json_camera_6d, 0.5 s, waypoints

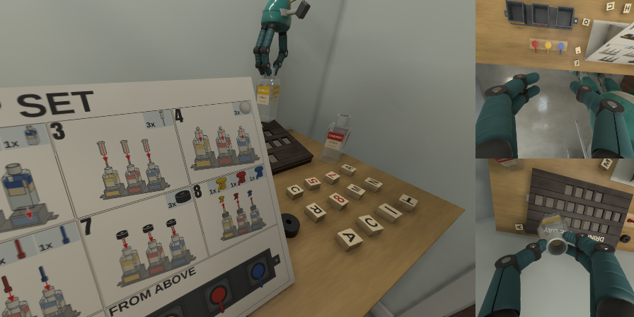R 95 -255 453, -4 86 50, -75 30 -58, 22, tips 0 -19 145, 12 20 146, -12 21 146. L -453 8 -164, 0 85 52, 88 -25 41, 47, tips 0 33 146, 12 -32 147, -12 -32 147. Base. Head -29 32. Camera 283, 0 -85 -52
{"right": {"position": [0.095, -0.255, 0.453], "rotation": [0.656, 0.403, -0.638, -0.754, 0.304, -0.582], "gripper": 0.022, "thumb": [0.000, -0.019, 0.145], "index": [0.012, 0.020, 0.146], "middle": [-0.012, 0.021, 0.146]}, "left": {"position": [-0.453, 0.008, -0.164], "rotation": [-0.478, -0.460, 0.749, 0.878, -0.250, 0.407], "gripper": 0.047, "thumb": [0.000, 0.033, 0.146], "index": [0.012, -0.032, 0.147], "middle": [-0.012, -0.032, 0.147]}, "base": [0.000, 0.000, 0.000], "head": [-0.500, 0.550]}

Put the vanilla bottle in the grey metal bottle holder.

{"right": {"position": [0.094, -0.256, 0.453], "rotation": [0.646, 0.408, -0.646, -0.763, 0.305, -0.570], "gripper": 0.009, "thumb": [0.000, -0.004, 0.139], "index": [0.012, 0.007, 0.142], "middle": [-0.012, 0.009, 0.142]}, "left": {"position": [-0.453, 0.008, -0.164], "rotation": [-0.478, -0.459, 0.749, 0.878, -0.250, 0.408], "gripper": 0.048, "thumb": [0.000, 0.033, 0.146], "index": [0.012, -0.032, 0.147], "middle": [-0.012, -0.032, 0.147]}, "base": [0.008, 0.081, -0.003], "head": [-0.499, 0.550]}
